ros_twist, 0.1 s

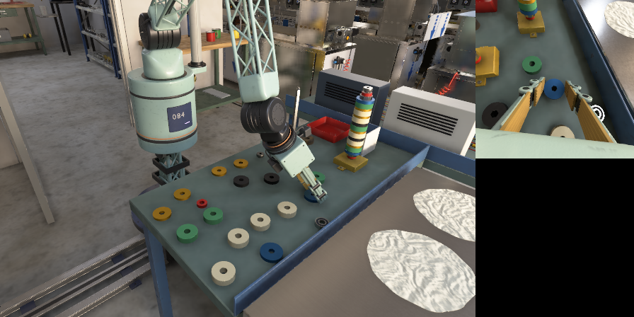R 842 29 30, 19 54 -82, 95 -33 0, 56. Camera 1252 -669 609, -63 58 -52, 67 74 2

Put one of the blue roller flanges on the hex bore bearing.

twist: {linear: {x: -0.011, y: 0.003, z: 0.075}, angular: {x: 0.00, y: 0.00, z: 0.00}}
gripper: {position: 0.048}
